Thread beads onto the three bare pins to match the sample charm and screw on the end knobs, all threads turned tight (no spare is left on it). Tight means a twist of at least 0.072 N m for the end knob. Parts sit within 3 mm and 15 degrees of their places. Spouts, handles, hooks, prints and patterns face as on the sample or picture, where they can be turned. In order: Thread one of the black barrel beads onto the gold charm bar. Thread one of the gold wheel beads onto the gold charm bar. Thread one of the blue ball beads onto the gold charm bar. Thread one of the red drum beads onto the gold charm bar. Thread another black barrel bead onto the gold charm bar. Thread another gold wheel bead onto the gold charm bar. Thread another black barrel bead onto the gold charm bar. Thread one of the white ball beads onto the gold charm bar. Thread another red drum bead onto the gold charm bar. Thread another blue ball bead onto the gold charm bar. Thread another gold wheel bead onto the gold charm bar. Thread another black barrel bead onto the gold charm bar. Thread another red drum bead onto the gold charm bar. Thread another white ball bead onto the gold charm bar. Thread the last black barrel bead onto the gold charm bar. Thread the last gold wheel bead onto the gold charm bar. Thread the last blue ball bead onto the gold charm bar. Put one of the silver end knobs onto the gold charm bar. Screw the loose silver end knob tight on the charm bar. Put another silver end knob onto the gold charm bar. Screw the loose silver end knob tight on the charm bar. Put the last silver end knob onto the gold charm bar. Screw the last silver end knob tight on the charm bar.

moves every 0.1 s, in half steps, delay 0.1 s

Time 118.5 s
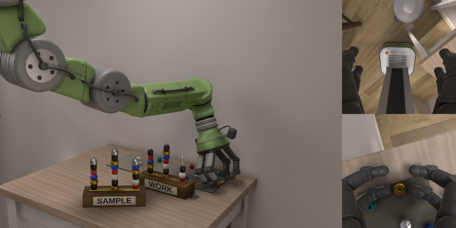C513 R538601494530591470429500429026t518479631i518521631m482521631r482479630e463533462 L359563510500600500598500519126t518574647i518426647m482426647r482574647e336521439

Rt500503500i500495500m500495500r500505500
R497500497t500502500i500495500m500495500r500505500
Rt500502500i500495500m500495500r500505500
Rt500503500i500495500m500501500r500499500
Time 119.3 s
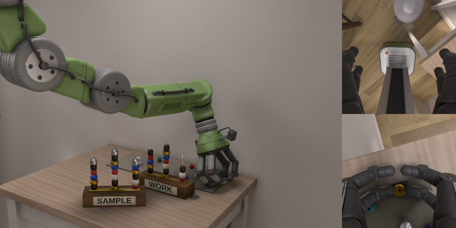C513 R538602494530591470429500429006t518488631i518510631m482516630r482484630e463533462 L359563510500600500598500519126t518574647i518426647m482426647r482574647e336521439

Rt500504500i500495500
Rt500504500
Rt500504500
Rt500504499
R497496497t500501498i500496497m500497499r500503499
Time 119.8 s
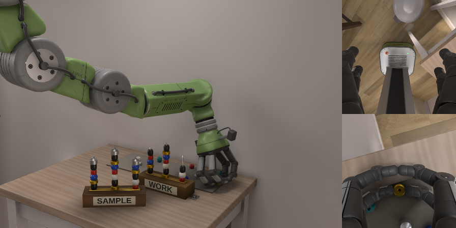C513 R538602494530591470429500429000t518493632i518506632m482516630r482484630e463533462 L359563510500600500598500519126t518574647i518426647m482426647r482574647e336521439

R497474497
R494448494t500501498i500494497m500496499r500504499
R479424485500494500500i500495498
R459412474500488500500
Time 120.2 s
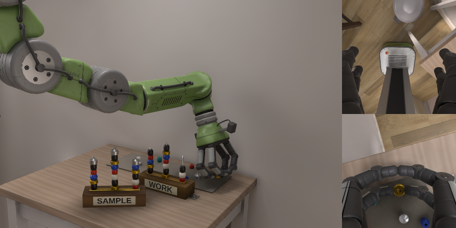C513 R537595494530591470430500429000t518492631i518505631m482515630r482484630e462532461 L360563510500600500598500519126t518574647i518426647m482426647r482574647e336521439

R443412464500484500500
R433424457497482500500
R430442457497480500500i500497498
R434458461499482501500t500502499
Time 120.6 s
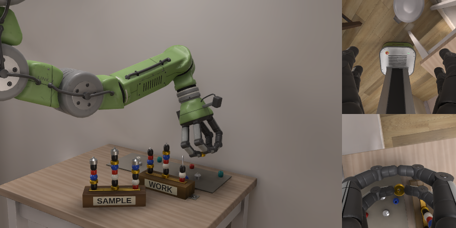C513 R525577486535590475440501420000t518492631i518504631m482515630r482485630e450533450 L359563510500600500598500519126t518574647i518426647m482426647r482574647e336521439

R449478467499486501500t500501499
R464494476499490501500
R480502489499494501500
R493502496
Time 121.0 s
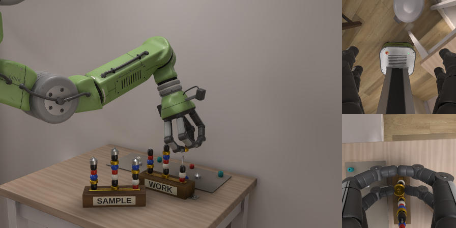C513 R515573480537590479448501414000t518492631i518504631m482515630r482485630e439534441 L359563510500600500598500519126t518574647i518426647m482426647r482574647e336521439

hold
hold
R497504497
R496512496
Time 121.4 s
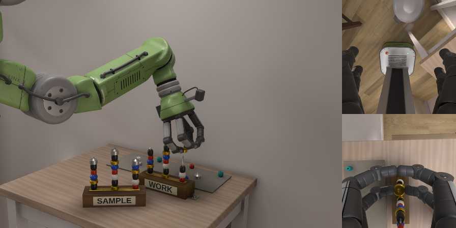C513 R515574480537590478449500414000t518492631i518504631m482515630r482485630e438534441 L359563510500600500598500519126t518574647i518426647m482426647r482574647e336521439

R497514497
R499510499
R499510499
R497514497
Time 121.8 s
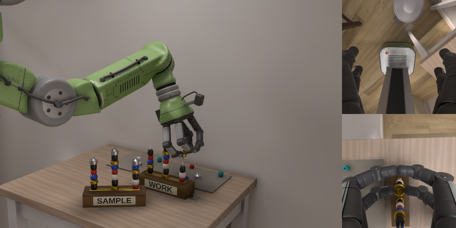C513 R514577480537591478449500414000t518492631i518504631m482515630r482485630e438535440 L359563510500600500598500519126t518574647i518426647m482426647r482574647e336521439

R497520497i500498498
R499524499t500501499
R499520499t500497499i500503499m500499499r500501499
R499514496500500500500t500490501i500512501m500503500r500497500
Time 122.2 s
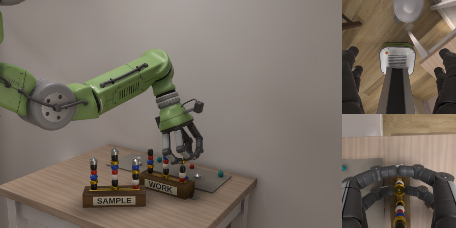C513 R514582480536591478449500414000t518491630i518505630m482515630r482485630e438537440 L359563510500600500598500519126t518574647i518426647m482426647r482574647e336521439

R500506497t500487501i500517501m500506500r500494500
Rt500489501i500515501m500506500r500494500
Rm500504500r500496500
R497498497t500498499
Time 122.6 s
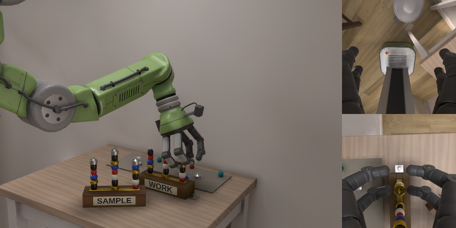C513 R515583480536591478449500414026t518478631i518520631m482521630r482479630e438538440 L359563510500600500598500519126t518574647i518426647m482426647r482574647e336521439

R497494497t500500499
R497472500500506500500t500501500i500499500
R499448504500518500500t500501500
R500442511501542501500
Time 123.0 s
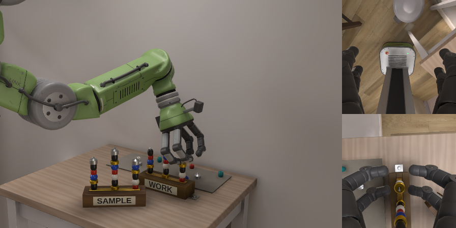C513 R514579480536591477446500416028t518478631i518522631m482522631r482478630e438537440 L359563510500600500598500519126t518574647i518426647m482426647r482574647e336521439

R499446518503564503500
R496456524503574503500
R495466526503576503500
R495476526506576503500
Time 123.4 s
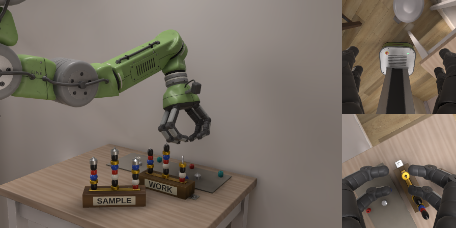C513 R513569485520592465413500451027t518478631i518521631m482522631r482478630e447528450 L359563510500600500598500519126t518574647i518426647m482426647r482574647e336521439

R493486524506576503500
R492502526504576501500
R492518528504574499500
R492548528504572499500e537494522
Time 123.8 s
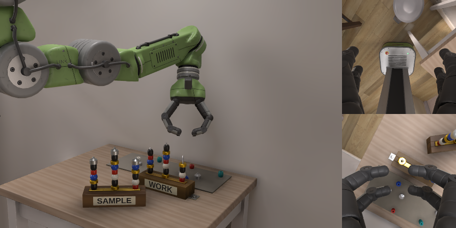C513 R512568491497593463400500508027t518478631i518521631m482522631r482478630e458518459 L359563510500600500598500519126t518574647i518426647m482426647r482574647e336521439

R493578527504566499500e531514517
R495594520504548499500
R497594511504528499500
R497576503504512499500
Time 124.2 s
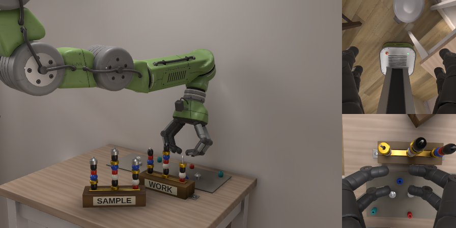C513 R510585497482593468413500549027t518478631i518521631m482522631r482478630e464521464 L359563510500600500598500519126t518574647i518426647m482426647r482574647e336522439

R496554499504504499500
R497528497
hold
hold
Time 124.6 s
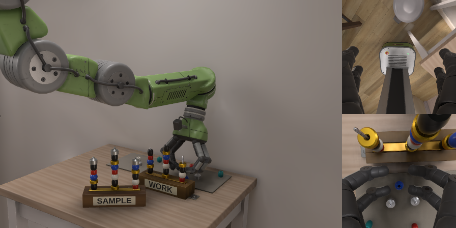C513 R510596497481594470415499552027t518478631i518521631m482522631r482478630e465529464 L359563510500600500598500519126t518574647i518426647m482426647r482574647e336522439

R499498499
R499500499
R499508499
R499516499
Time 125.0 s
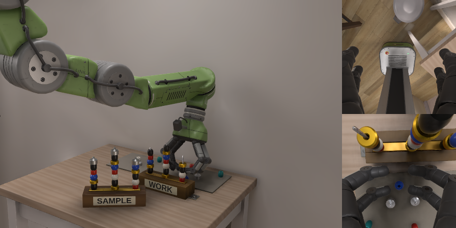C513 R510596497482594471414499552027t518478631i518521631m482522631r482478630e465530464 L359563510500600500598500519126t518574647i518426647m482426647r482574647e336522439

R499520499
R499520499t500503500i500497500m500497500r500503500
R499514499t500505500i500495500m500495500r500505500
R499508496i500495500
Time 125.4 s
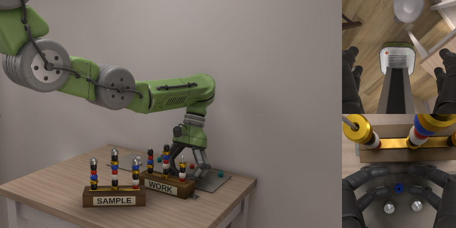C513 R510601497481594470414499552024t518480631i518520631m482521630r482479630e465532464 L359563510500600500598500519126t518574647i518426647m482426647r482574647e336522439

R497502497t500503500i500495500m500495500r500505500
R497500497t500502500i500495500m500495500r500505500
Rt500503500i500495500m500495500r500505500
Rt500503500i500495500m500498500r500502500
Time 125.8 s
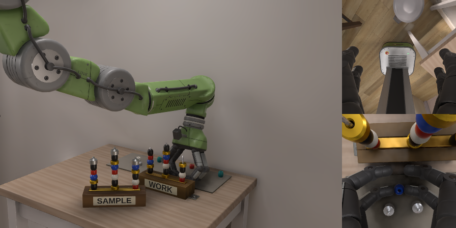C513 R510602497482594471414499552014t518484631i518514631m482515631r482485631e465532464 L359563510500600500598500519126t518574647i518426647m482426647r482574647e336522439

Rt500504500i500495500m500501500r500499500
Rt500504500i500495500
Rt500504500i500495500
Rt500504500i500495500
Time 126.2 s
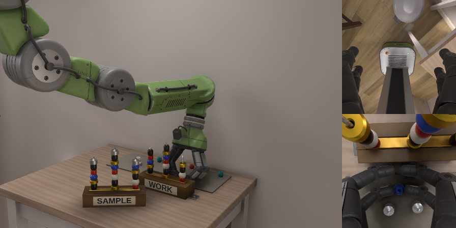C513 R510602497482594471414499552004t518489631i518508631m482516631r482484631e465532464 L359563510500600500598500519126t518574647i518426647m482426647r482574647e336522439

Rt500504500
Rt500504500m500499500
R499496499t500504500
R499474499t500500499i500498498m500499499r500501499
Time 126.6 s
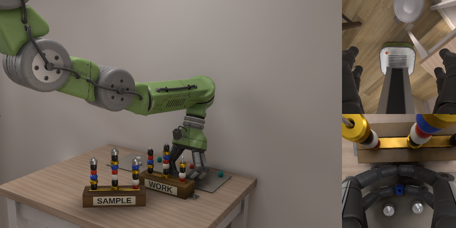C513 R510602497482594471414499552000t518492631i518506632m482516631r482484631e465532464 L359563510500600500598500519126t518574647i518426647m482426647r482574647e336522439

R500444497501498499500t500500498i500495497m500496498r500504498
R498414493500492500500
R498388487500482500500t500502499r500504499
R500382480500464500500i500496498
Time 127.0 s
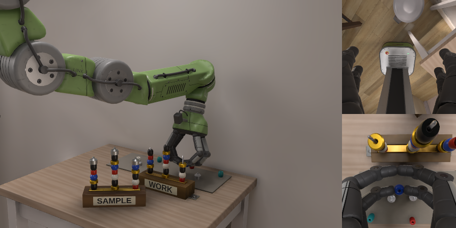C513 R510588497484594470412500548000t518491630i518504631m482514630r482485630e464528463 L359563510500600500598500519126t518574647i518426647m482426647r482574647e336522439

R501390473497444500500
R502416469497432500500t500502499
R504446465499426501500
R504472465497422503500
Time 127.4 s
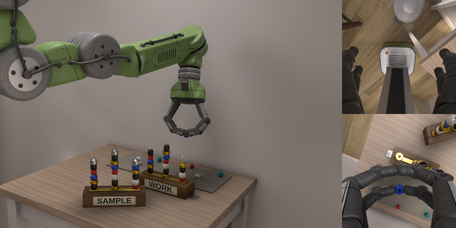C513 R512567491498594467400501507000t518492631i518504631m482514630r482486631e458514459 L359563510500600500598500519126t518574647i518426647m482426647r482574647e336522439

R504488467497422500500
R504500470499424499500
R504510470500424500500i500497498
R501520473500428500500t500501499
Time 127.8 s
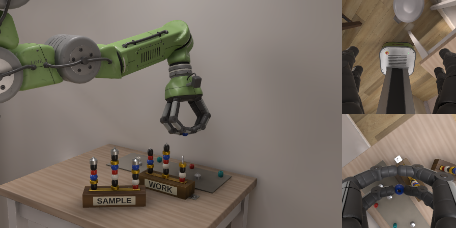C513 R513565485517594471414500449000t518492631i518504631m482514630r482486631e449515450 L359563510500600500598500519126t518574647i518426647m482426647r482574647e336522439

R500526477499436499500
R501528482499450499500
R500530486500464500500
R498520493500480500500
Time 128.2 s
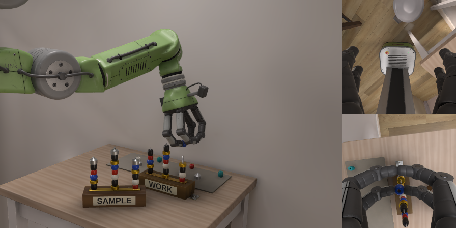C513 R514571481529594481444500417000t518491630i518504631m482514630r482486631e440522441 L359563510500600500598500519126t518574647i518426647m482426647r482574647e336522440

hold
hold
hold
R499506496
R500514494e501518501 Le500498500
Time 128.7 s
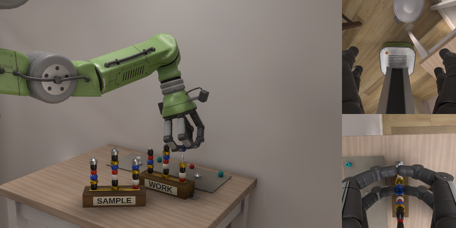C513 R514573480530594482449500414000t518491630i518504631m482514630r482486631e439524440 L359563510500600500598500519126t518574647i518426647m482426647r482574647e336522440

R500514497t500501499e501520501 Le500496500
R499510499
R497510497i500498498
R497512497
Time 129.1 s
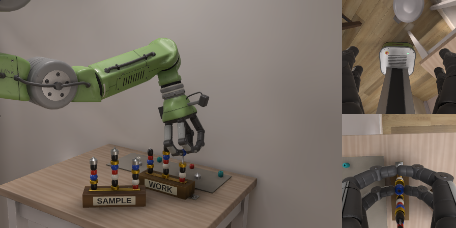C513 R514576480530594482449500414000t518491630i518504631m482514630r482486631e439527440 L359563510500600500598500519126t518574647i518426647m482426647r482574647e336521439

R500512497
R500512497
R497512497t500497500i500503500m500499499r500500499
R499508499t500491501i500512501m500504500r500496500
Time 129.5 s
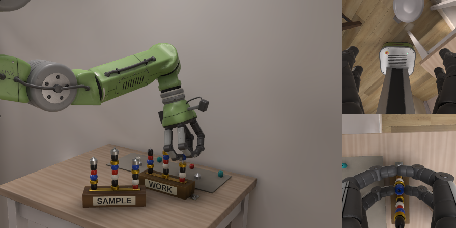C513 R514579480530594482449500414000t518491630i518504630m482514630r482486631e439528440 L359563510500600500598500519126t518574647i518426647m482426647r482574647e336521439

Rt500486502i500518500m500507500r500493500
Rt500489500m500507500r500493500
R497498497t500494500i500509500
Rt500499499r500498500
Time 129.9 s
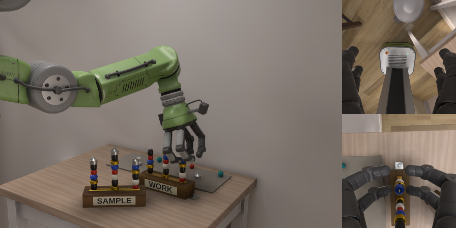C513 R514581480530594482449500414024t518479631i518519630m482520630r482480631e439529440 L359563510500600500598500519126t518574647i518426647m482426647r482574647e336521439

R499494499i500501500
R497472503501498501500
R495450514503498506500
R488446547507492513500
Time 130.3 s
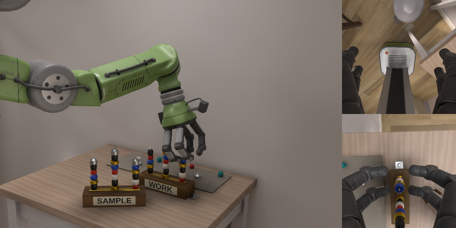C513 R514578481529594483449500414029t518478630i518522630m482522630r482478630e439528440 L359563510500600500598500519126t518574647i518426647m482426647r482574647e336521439

R483456581512486522500
R479484599513484527500
R479516602513482527500
R480550589512484525500
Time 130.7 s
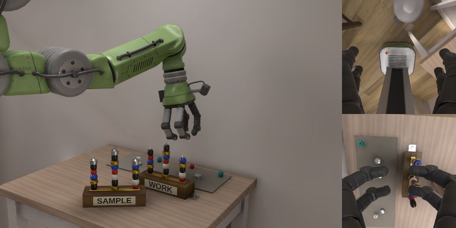C513 R511570496516598491457499410029t518478630i518522630m482522630r482478630e446521448 L359563510500600500598500519126t518574647i518426647m482426647r482574647e336521439

R484574568510488521500
R488586544509492514500
R490586524507496507500
R493572510
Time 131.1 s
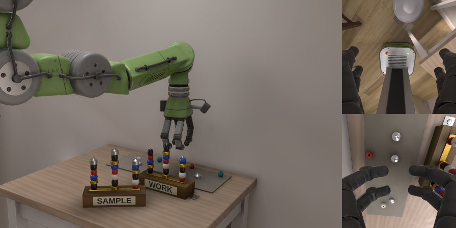C513 R507585513501600498466498406029t518478630i518522630m482522630r482478630e453525458 L359563510500600500598500519126t518574647i518426647m482426647r482574647e336521439

R497552503
R499528499
hold
hold
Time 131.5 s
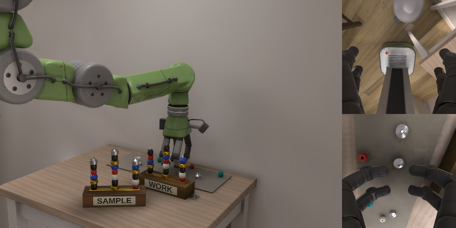C513 R506597515500600499466499406029t518478630i518522630m482522630r482478630e454530458 L359563510500600500598500519126t518574647i518426647m482426647r482574647e336521439

hold
R497512497500498500500
R497524497
R497526497
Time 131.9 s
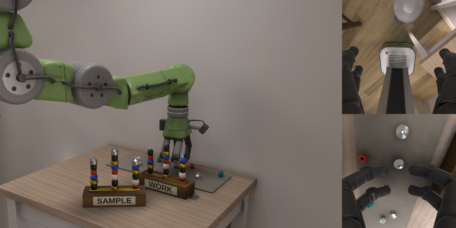C513 R506598515500600500467500406029t518478630i518522630m482522630r482478630e454530458 L359563510500600500598500519126t518574647i518426647m482426647r482574647e336521439

R499520499t500503500i500497500m500498500r500503500
R500514497t500505500i500495500m500495500r500505500
R497508497t500505500
Ri500495500m500496500r500505500
